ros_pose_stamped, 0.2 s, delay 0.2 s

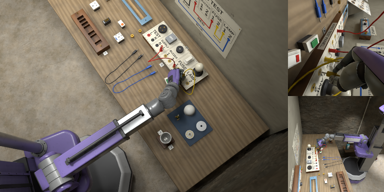R 780 231 81, 77 4 -64, -2 100 4, 0, tips 15 41 123, 16 63 122, 7 33 72, -8 30 65, -18 31 58. Base. Camera 478 -188 1391, 6 29 -96, 93 -37 -6
pose: {position: {x: 0.7796, y: 0.2314, z: 0.0807}, orientation: {x: -0.002, y: 0.906, z: 0.024, w: 0.423}}
gripper: {position: 0.0000}
thumb: {thumb_x: 0.0154, thumb_y: 0.0408, thumb_z: 0.1227}
index: {index_x: 0.0161, index_y: 0.0629, index_z: 0.1224}
middle: {middle_x: 0.0066, middle_y: 0.0331, middle_z: 0.0720}
ring: {ring_x: -0.0081, ring_y: 0.0296, ring_z: 0.0652}
little: {little_x: -0.0176, little_y: 0.0310, little_z: 0.0579}
base: {forward: 0.0000, left: 0.0000, turn_left: 0.000}

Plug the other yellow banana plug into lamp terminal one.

pose: {position: {x: 0.7800, y: 0.2318, z: 0.0726}, orientation: {x: -0.002, y: 0.905, z: 0.024, w: 0.425}}
gripper: {position: 0.0002}
thumb: {thumb_x: 0.0158, thumb_y: 0.0497, thumb_z: 0.1195}
index: {index_x: 0.0169, index_y: 0.0559, index_z: 0.1213}
middle: {middle_x: 0.0066, middle_y: 0.0330, middle_z: 0.0725}
ring: {ring_x: -0.0085, ring_y: 0.0299, ring_z: 0.0640}
little: {little_x: -0.0169, little_y: 0.0310, little_z: 0.0587}
base: {forward: 0.0001, left: 0.0001, turn_left: 0.000}
